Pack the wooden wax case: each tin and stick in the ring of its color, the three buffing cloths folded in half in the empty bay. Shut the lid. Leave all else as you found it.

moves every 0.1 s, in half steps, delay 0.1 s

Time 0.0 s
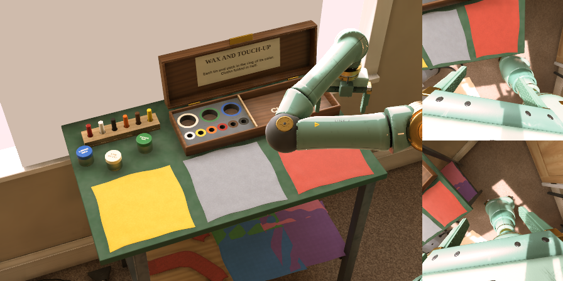C546 R671786593500600500600500495110e741732575 L580796564500600501600500496110e538763510

hold
B500500505
B500500517
B500500533
B500500548
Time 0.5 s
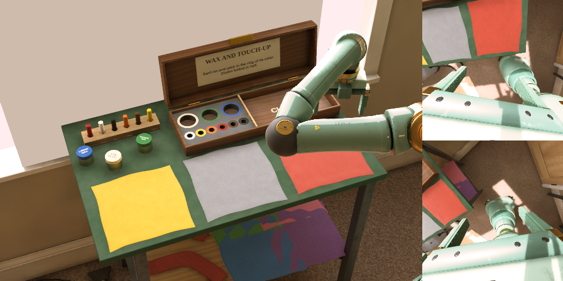C546 R668786593500600500600500499110e739732577 L578796561500600501600500499110e537763506

L499500497 B500500558
B500500565
R501498498 B500500566
B500500564
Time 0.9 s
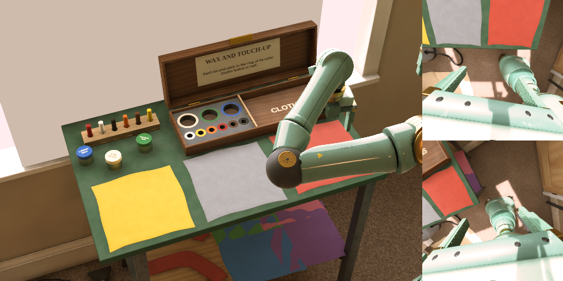C546 R649786590501600500599500517110e724732586 L566796542500600501598500518110e536763483

B500500556
B500500544
B500500530
B500500514
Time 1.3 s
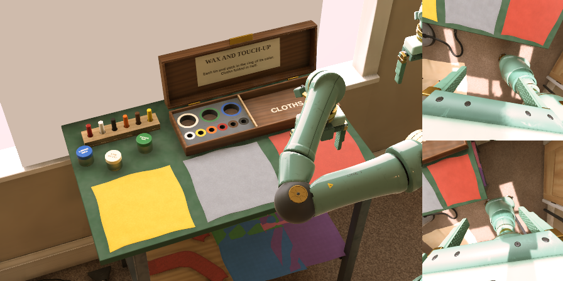C546 R633786585501600500595499532110e707732593 L559796524500600501595500533110e540763459

B501503503
R502500501 B502508500
B502513499
B503519499
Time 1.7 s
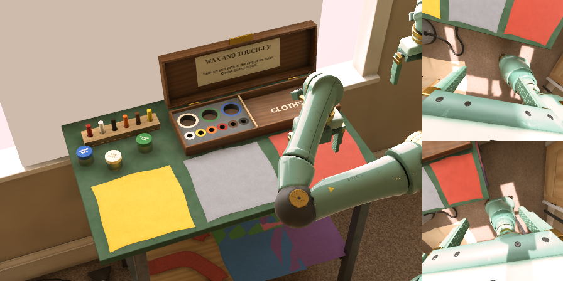C546 R630786584500600500594500533110e702732594 L557796523500600501594500534110e539763456

B505525500
B507530500
B507535499
B508539499
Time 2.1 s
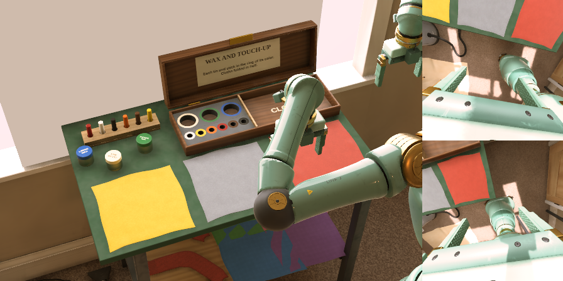C546 R618786582500600500594500533110e692732592 L545796521500600501594500534110e528763454

B509543500
B509547500
B510550500
B511552500
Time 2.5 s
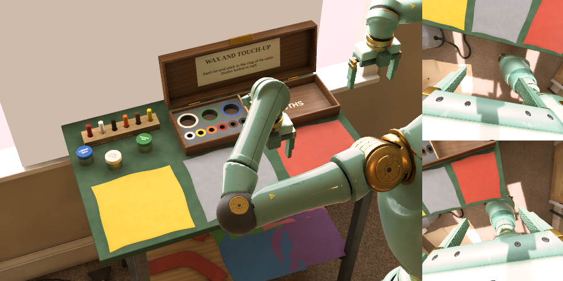C546 R598786579500600500594500533110e673732589 L525796518500600500594500534110e509763451

B511553500
B511554500
B511555499
B511555499
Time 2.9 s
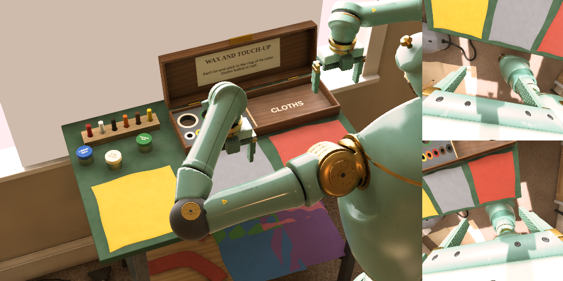C546 R574786576501600500594500533110e649732586 L501796515500600501594500534110e485763448

B511554500
B510551500
B510549500
B510547500
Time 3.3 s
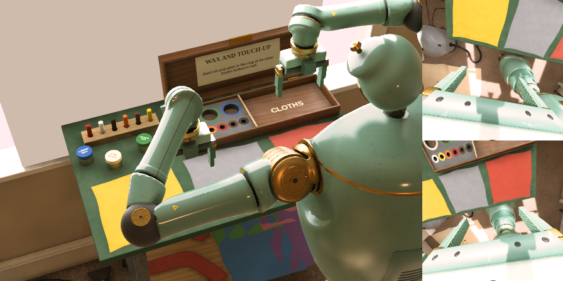C546 R550786572501600500594499533110e625732582 L477796511500600501594500534110e461763445

B509544500
B507539500
B507535500
B506530500
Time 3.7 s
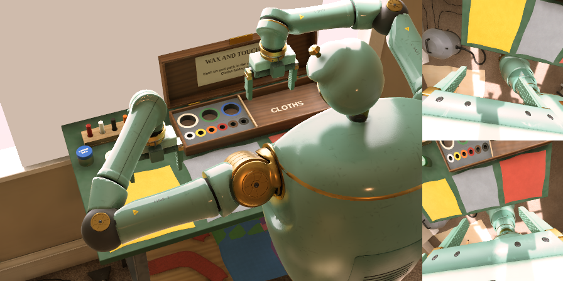C546 R531786570501600500594499533110e605732579 L458796508500600501594500534110e441763442

B505525500
L502498501 B504520500
B503514500
B502508500
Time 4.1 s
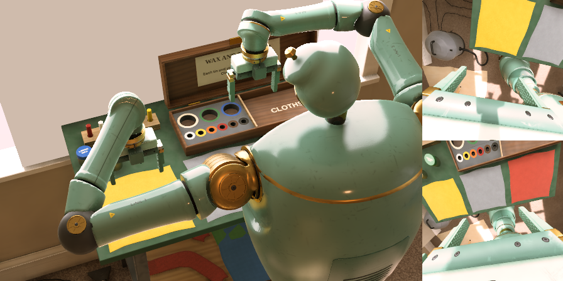C546 R521786568501600500594499533110e594732578 L447796507500600501594500534110e430763440

hold
hold
hold
hold
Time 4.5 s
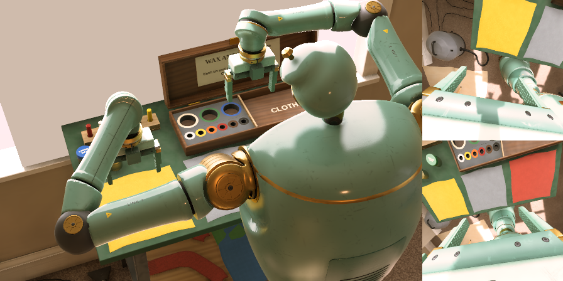C546 R520786568501600500594500533110e592732578 L446796507500600501594500534110e428763440

hold
hold
hold
hold
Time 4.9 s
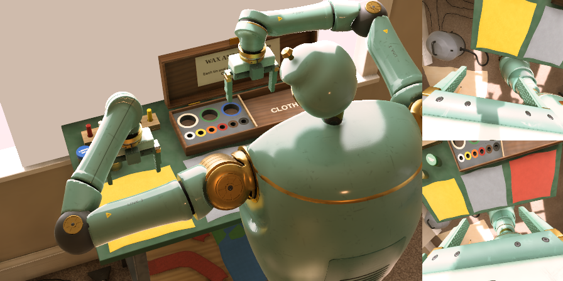C546 R520786568501600500594500533110e592732578 L446796507500600501594500534110e428763440

R501500498
R500500494496502501500
R501500490491504501500e504500501
R501500485489508503500e506500502
R500500481486510504500e508500502
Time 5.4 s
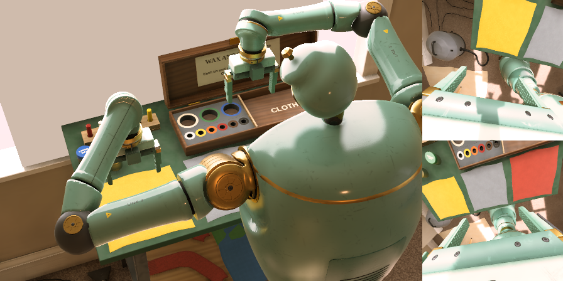C546 R520786567500600496595501532110e592732578 L446796507500600501594500534110e428763440

R499500477482510503500e510502503
R499498472478512503500e510502503
R498496468475516505500e513508506
R497492465471520505500e516510507
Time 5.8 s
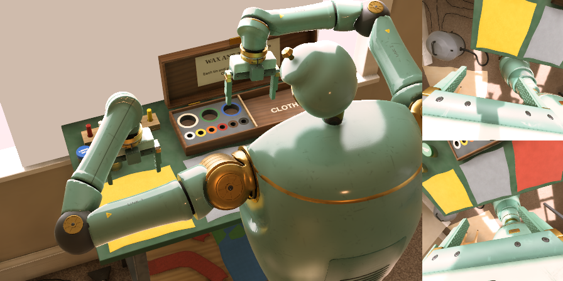C546 R520786562497599484597507523110e594732578 L446796507500600501594500534110e428763440

R495488463467522504500e517504506
R494484460463524503500e517506506
R491476457461528504500e519506506
R488470458457532503500e519506506
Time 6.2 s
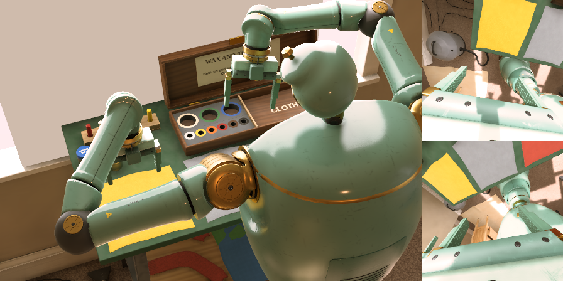C546 R518784554489592462599514504110e597734580 L446796507500600501594500534110e428763440

R485462462451534501500e523510507
R482454465448538498500e521514507
R478446470444540497500e522510505
R474438477439544495500e525510506 Le500498500
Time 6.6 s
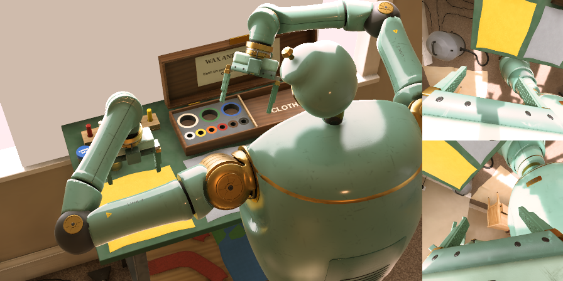C546 R515776545475574437596510473110e601735581 L446796507500600501594500534110e428763440

R472430489435546492500e527514509
R472426503434546489500e525514508
R469420519428548487500e527512507
R468422534423548483500e532514506
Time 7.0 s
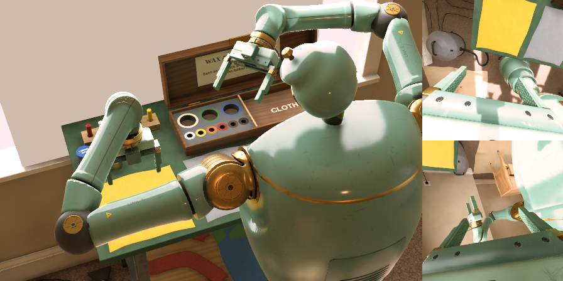C546 R508761543453542422580483443110e607737582 L446796507500600501594500534110e428763440

R469424551420550480500e532518506
R471430570414550478500e534514505
R474438586411546477500e530514504
R479450603409546475500e530516504
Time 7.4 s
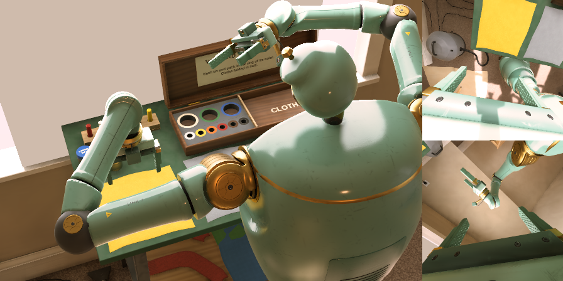C546 R501745554428504431551436442110e613739583 L446796507500600501594500534110e428762440

R486466615406544473500e533514502
R496484623402542472500e533520502
R505504628397540473500e535518501
R513522626397538475500e536516499
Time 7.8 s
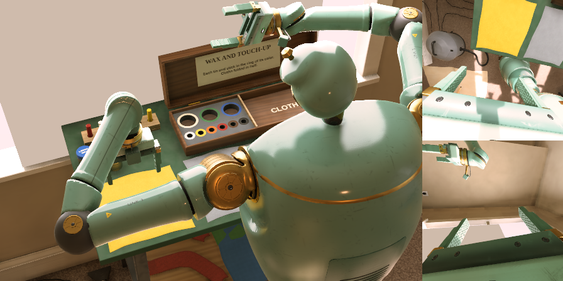C546 R498737579408483465522403491110e620742584 L446796507500600501594500534110e428763440

R522540627397538475500e534516499
R533556618401538474500e537516497
R546572612402540470500e539514496
R559582595412538467500e542516493
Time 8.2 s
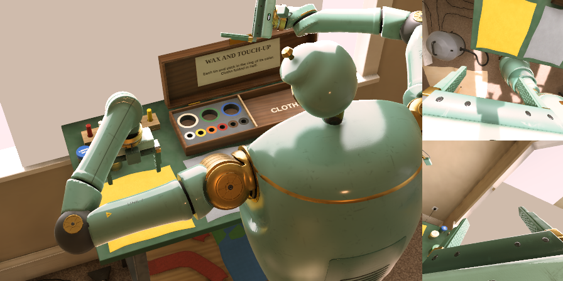C546 R503746606401490505511420559110e627745583 L446796507500600501594500534110e428763440

R567580570428534464500e545516491
R575572548445526461500e545512490
R579564528459518459500e539506490
R580554511469510458500e540504488
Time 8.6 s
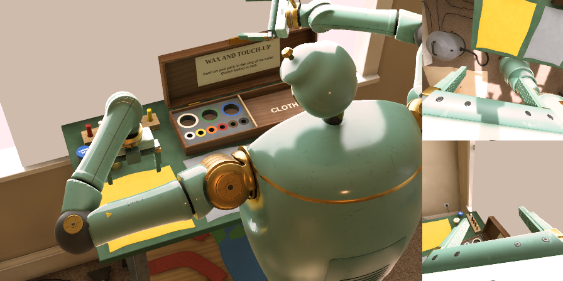C546 R518763622407525527516461590110e637748581 L446796507500600501594500534110e428763440

R581544497477504461500e535504488
R582536487481500462500e533504488
R582530480483496463500e532502487
R582524474485492463500e527500488
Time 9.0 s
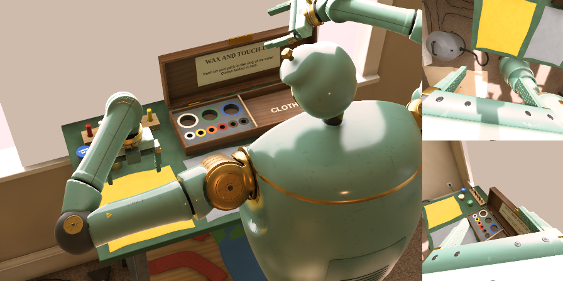C546 R536773622420555523511476596110e646749578 L446796507500600501594500534110e428763440

R581520470486488466500e525498487
R581514470487486468500e525500487
R579510469490486472500e523502488
R575506470492484474500e523504488
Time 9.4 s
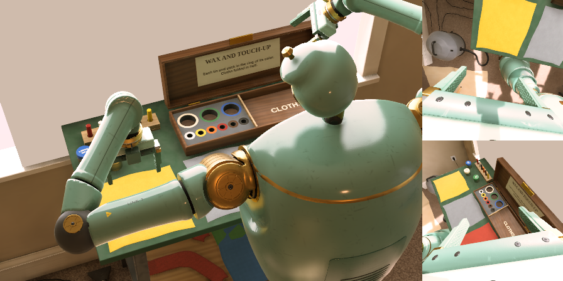C546 R554778615435575510499486599110e652749575 L446796507500600500594500533110e428762440

R573502471492484474500e518500489
R568500474495484477500e516502490
R563498474496484480500e516500490
R560498477497484482500e513498492
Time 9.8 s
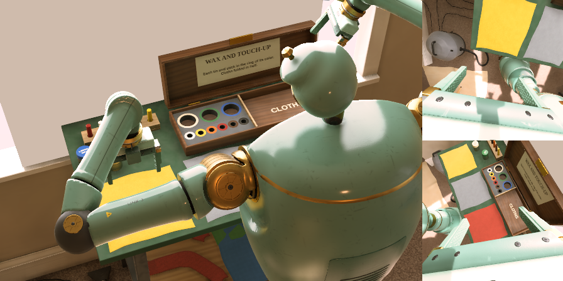C546 R570778609449586498486493599110e657750572 L446796507500600501594500534110e428763440

R554494484499484485500e514496490
R549494485498486487500e514498490
R542496486500488487500e508502494
R535496490499490489500
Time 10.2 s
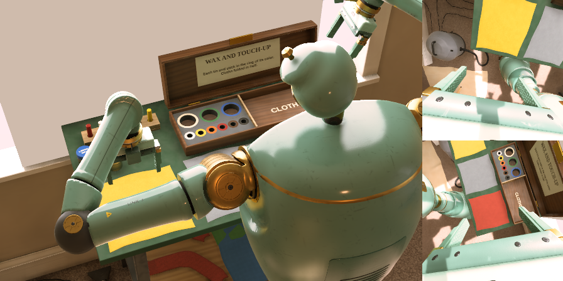C546 R583778604460591491474498597110e661750570 L446796507500600501594500534110e428763440

R530496493501490492500
R525496494500492494500
R518498495500496494500
R511498497501498496500
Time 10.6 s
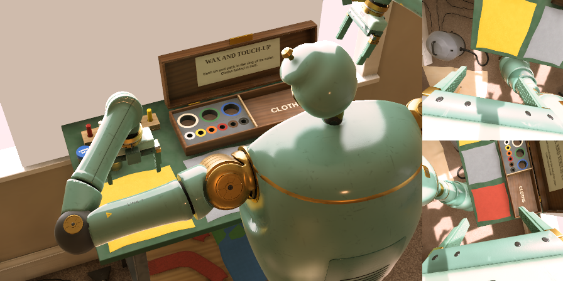C546 R590777602466593488467500594110e663750568 L446796507500600501594500534110e428763440

R505498497501498498500
Re500506500
R500500500
hold
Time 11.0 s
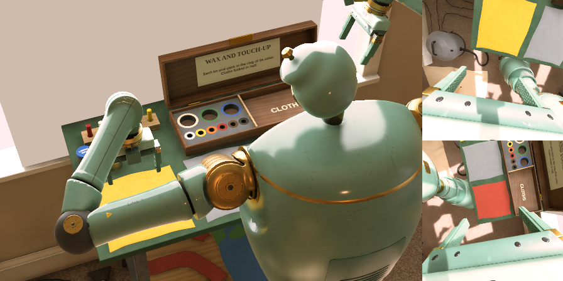C546 R591776602468594488466500594110e664750568 L446796507500600500594500534110e428762440

hold
hold
L499500502
L496500505503498499500
L491502508503494497500e501516498
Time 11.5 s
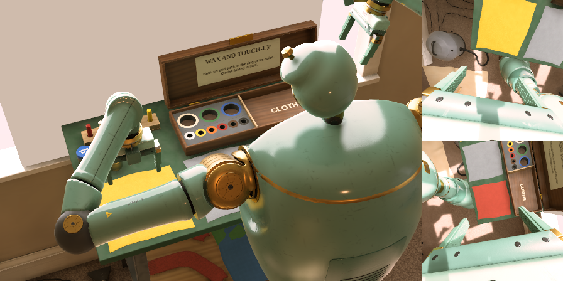C546 R591777602468594488466500594110e663750568 L446796507500600501594500534110e428762440

L489504509506492496500e503522503
L487504515506492494500e502522501
L485506520509490492500e503522503
L484508524509490490500e503530503
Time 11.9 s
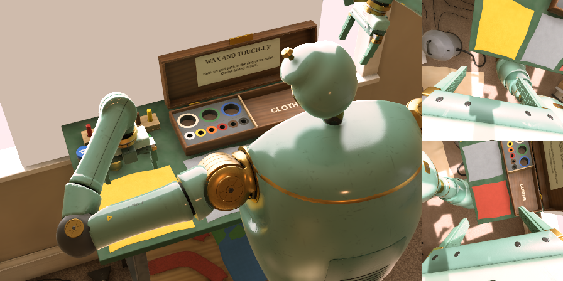C546 R591777602468594488466500594110e663750568 L444797510503600504592495538110e428766440

L480510529509490490500e502532513
L480512536512488489500e503534516
L482514542512488489500e503538518
L483516547512490489500e503542530
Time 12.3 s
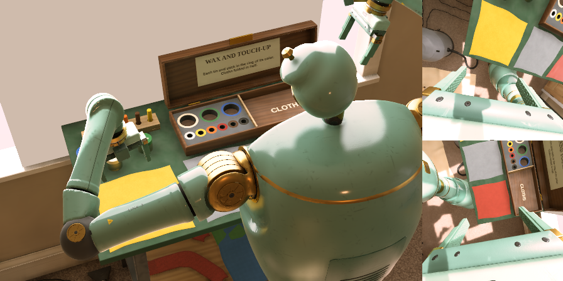C546 R591777602468594488466500594110e663750568 L440799516511599512588485545110e429772443

L484516556513492487500e502542539
L488516563514494488500e503538543
L494514572514496490500e502534551
L498510577511498491500
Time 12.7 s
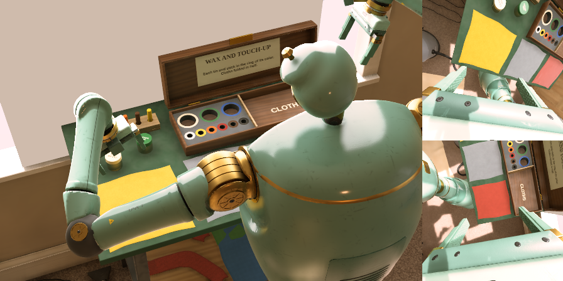C546 R591777602468594488466500594110e663750568 L436803528519596521583472549110e429780450

L502506583510500495500
L504502590511502497500e501516574
L508496591511504499500e501504574
L512490592510504503500e502494578
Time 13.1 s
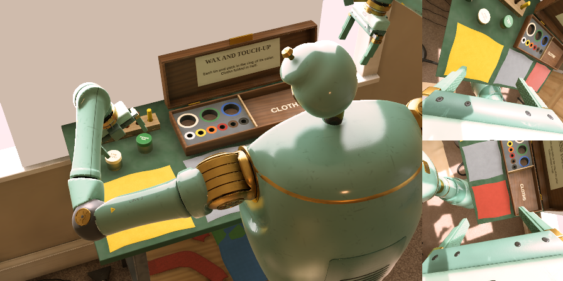C546 R591777602468594488466500594110e663750568 L436805546524593528581465547110e429785466

L514482593508506507500e504484579
L513476590509508511500e504474579
L510470585508508515500e506466573
L510464579507506517500e507460570
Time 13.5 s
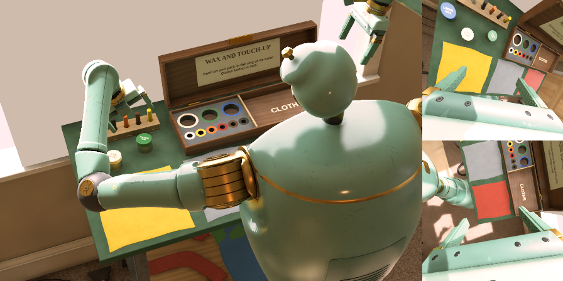C546 R591777602468594488466500594110e663750568 L439801567522592531585466541110e430781484

L506458573506504519500e508454559
L501454568506504521500e509448556
L498452558507504523500e510448547
L496452551507502523500e511448544
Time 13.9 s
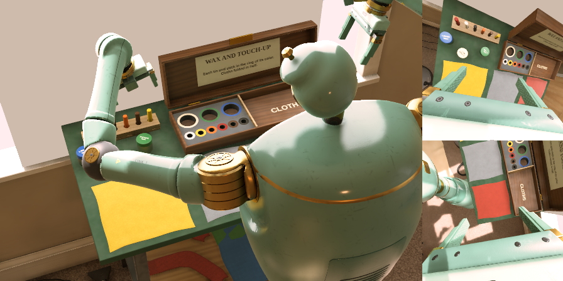C546 R591777602468594488466500594110e663750568 L440793583511593534590477536110e432771498

L494452544506502521500e512450535
L490452537506500521500e511452531
L491456529505500518500e510460522
L491462522503500516500e509464518
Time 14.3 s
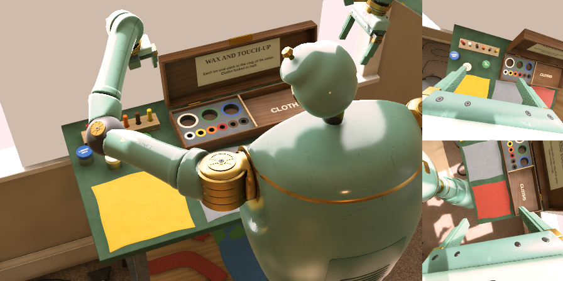C546 R591777602468594488466500594110e663750568 L439783593496593537593491534110e435760507

L493468516505500512500e506470513
L494476511503500509500e504480506
L496486505502498507500
hold
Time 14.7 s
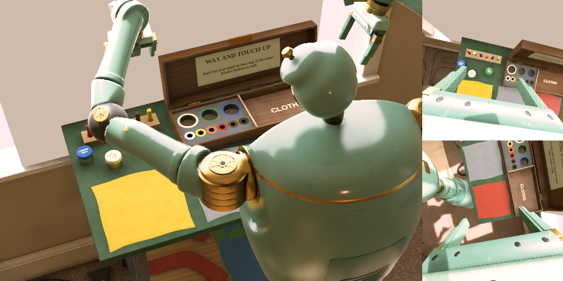C546 R591777602468594488466500594110e663750568 L437776598487591539594499534110e436753510

L500498500
hold
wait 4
L499498497
hold
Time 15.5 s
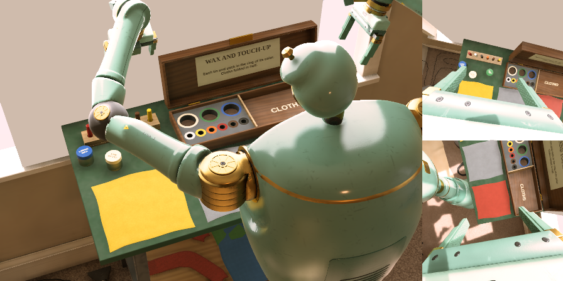C546 R591777602468594488466500594110e663750568 L437775598485591540594500535110e436753510

L501498498
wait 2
R500500500 L501500498
R500508500e499510502 L500508500e498508499
R500518500e501520503 L500518500e497518501
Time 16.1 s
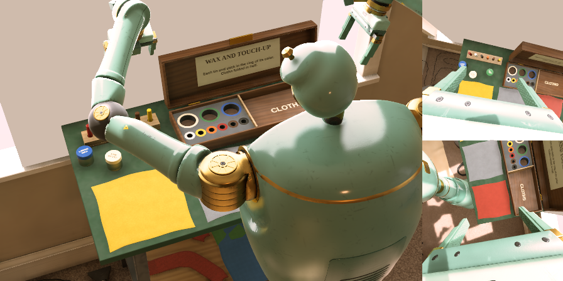C546 R591777602468594488466500594110e663750568 L437775598485591540594500535110e436753510

R500526500e501528504 L500526500e495528503
R500532500e501536504 L500534500e493536502
R500540500e503542505 L500542500e493540502
R500544500e503540505 L500544500e491540501
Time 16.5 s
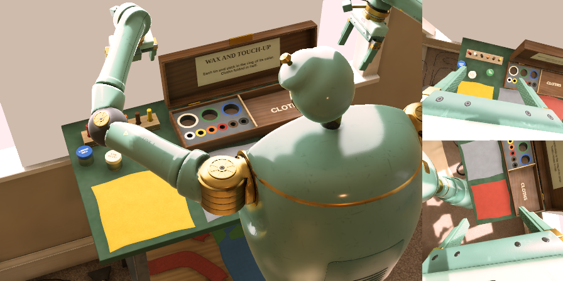C546 R591783602468594488466500594110e663757569 L437781598485591539594500535110e435759510

R501546498e503544505 L500546500498500499500e491544503
R501544498e502546507 L500544500e491546503
R500544500498500499500e502546507 L500544500e489546503
R500542500e501546509 L501542498e489546503
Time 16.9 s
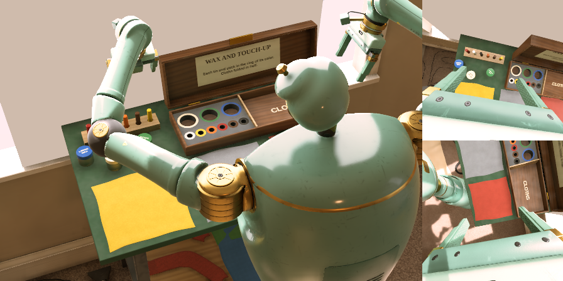C546 R591793602468594488466500594110e664767570 L437792598485591539594500535110e433768511

R500544500e502548507 L498544499e489546503
R501544498e504548508 L500546500e489546503
R501544498e504548508 L500544500e489544503
R500544500e502546507 L501542498e489544503
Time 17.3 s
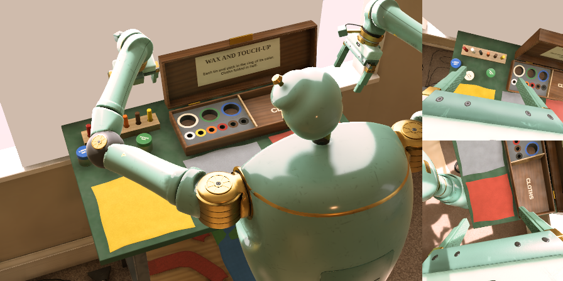C546 R591803603468594487466501594110e665777572 L437802598485591539594500535110e431779511

R500540500e502542507 L501540498e489542503
R501540498e502544507 L500540500e489542503
R501542498e504546508 L500542500e489544503
R500542500e502544507 L500542500e489542503
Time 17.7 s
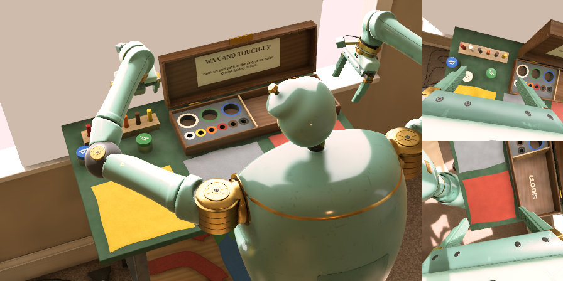C546 R591813603468594488466501594110e665787573 L437812598485591539594500535110e428788512

R501538498e502542507 L501540498e489540503
R501538498e502540507 L501536498e489538503
R501538498e502542507 L501536498e488540505
R500540500e501544509 L501540498e488542505
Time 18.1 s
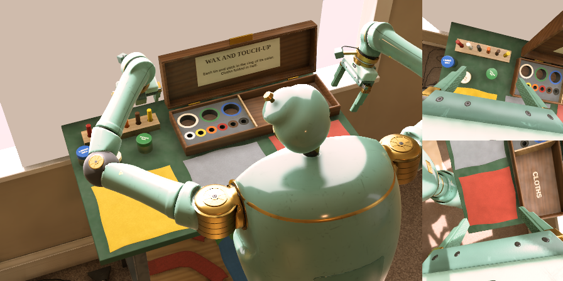C546 R591822603468594488466501594110e666797575 L437821598485591539594500535110e426797513

R500540500e501546509 L500540500e488542505
R501540498e504544508 L501540498e489540503
R501538496e504542506 L501536498e489538503
R501536496e502542507 L501536498e489538503
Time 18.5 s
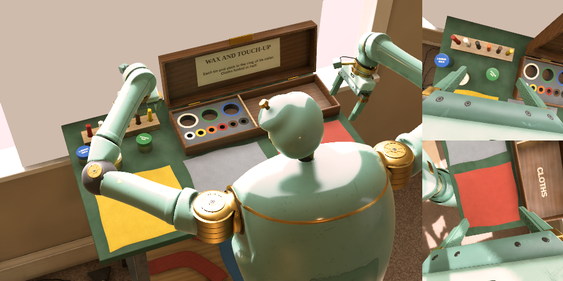C546 R591831603468594488466501594110e667807576 L437830598485591539594500535110e423807513

R501534498e502540507 L501532498e489534503
R501528498e501538509 L501524496e489530503
R501516498502500501500e499530508 L501514496e491522501
R501506496e501514503
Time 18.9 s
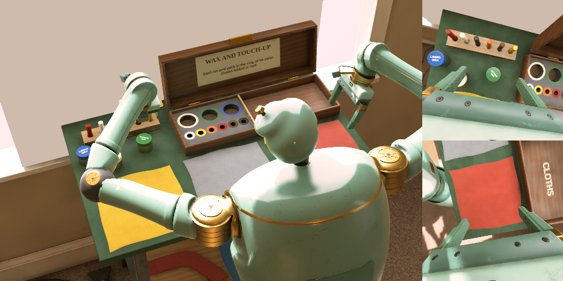C546 R591838602468594488466501594110e667815578 L437837598485591539594500535110e421814514

Re500502500 L501498498502500501500
hold
hold
hold
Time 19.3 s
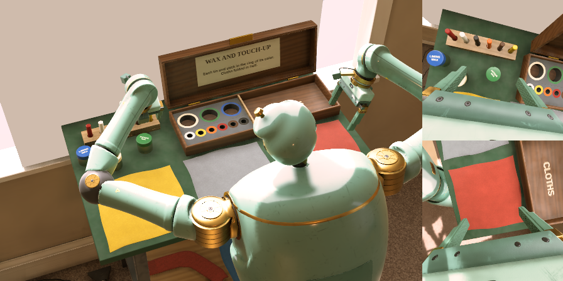C546 R591839602468594488466500594110e667817578 L437837598485590540594500535110e420815514

L500502500500500500493
L502510501
L503522503501500498483
L504534506
